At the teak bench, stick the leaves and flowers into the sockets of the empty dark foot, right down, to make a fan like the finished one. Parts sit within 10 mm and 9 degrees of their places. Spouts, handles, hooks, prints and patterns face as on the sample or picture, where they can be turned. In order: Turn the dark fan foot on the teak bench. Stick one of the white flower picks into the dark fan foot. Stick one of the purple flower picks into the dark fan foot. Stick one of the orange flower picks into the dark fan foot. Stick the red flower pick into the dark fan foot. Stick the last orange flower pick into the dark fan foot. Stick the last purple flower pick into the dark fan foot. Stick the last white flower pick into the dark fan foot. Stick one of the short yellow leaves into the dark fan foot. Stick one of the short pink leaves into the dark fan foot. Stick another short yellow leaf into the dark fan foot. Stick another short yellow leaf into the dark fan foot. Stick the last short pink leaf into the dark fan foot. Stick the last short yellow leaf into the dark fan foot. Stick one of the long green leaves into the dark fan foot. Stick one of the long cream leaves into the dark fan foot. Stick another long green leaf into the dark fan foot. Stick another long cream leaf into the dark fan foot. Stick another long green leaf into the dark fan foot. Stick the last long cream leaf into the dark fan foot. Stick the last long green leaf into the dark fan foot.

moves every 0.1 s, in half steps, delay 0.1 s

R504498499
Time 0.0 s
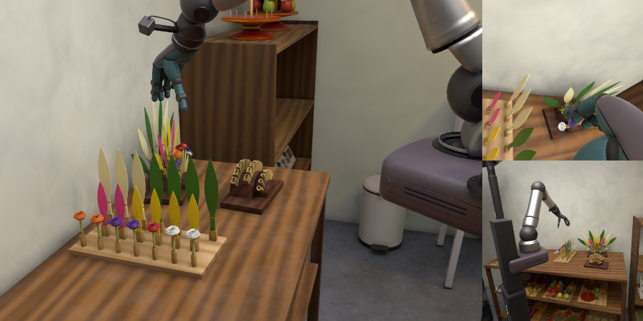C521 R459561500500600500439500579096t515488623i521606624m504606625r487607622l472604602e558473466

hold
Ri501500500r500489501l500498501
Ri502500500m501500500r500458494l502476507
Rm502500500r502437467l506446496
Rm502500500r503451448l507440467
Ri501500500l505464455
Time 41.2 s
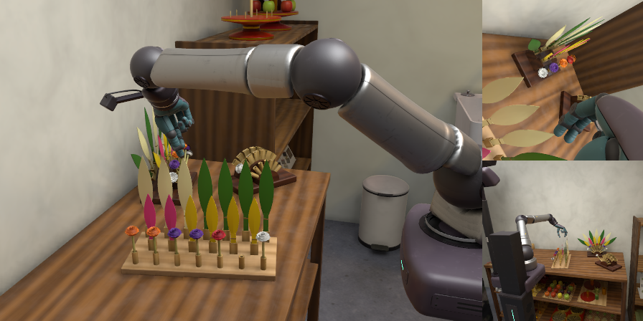C521 R462589495529596506481500598039t515520624i523573626m506574625r490540566l479539560e529532415

R499606430499532533500
R499610437499530533500
R501606450498526528500
R501598460499522523500
R503580473498514514500
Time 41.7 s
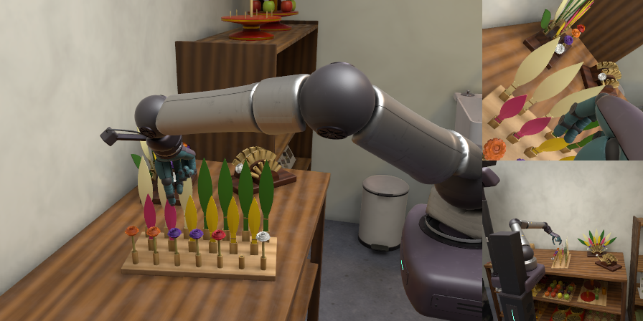C521 R461611480506600501503499600039t515520624i523573626m506574625r490540566l479539560e530539402

R502560486499508508500
R504534495
hold
hold
hold
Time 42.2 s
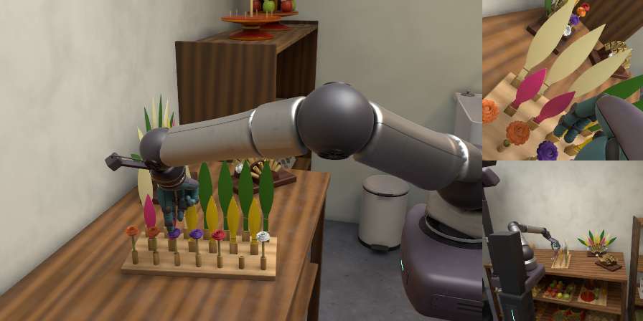C521 R460623476500600500510500600039t515520624i523573626m506574625r490540566l479539560e529544398

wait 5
R502510503
R502524503
R502532503
R501530502
R503520500
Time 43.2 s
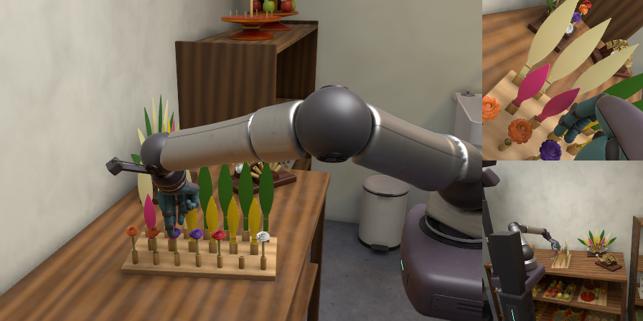C521 R460626476500600500510500600039t515520624i523573626m506574625r490540566l479539560e528546398

R503510500
R503502500500500500500
hold
hold
Rt501512501i498495501m498495502
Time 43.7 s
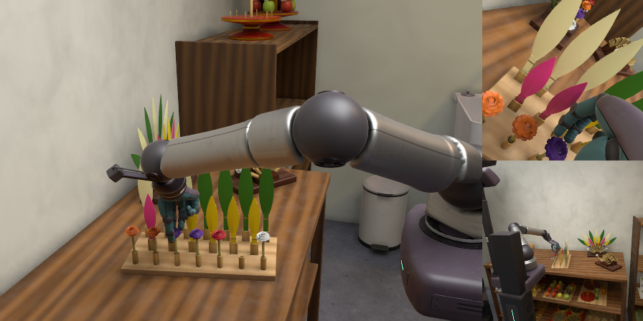C521 R460629476500600500510500600039t515520624i523573626m506574625r490540566l479539560e528547398

Rt501512500i499494500m498493499
Rt501514500i499493500m498492499
Rt502515498i500491499m500491498
Rt501518496i500491498m500491497
Rt501520495i500490498m500490497
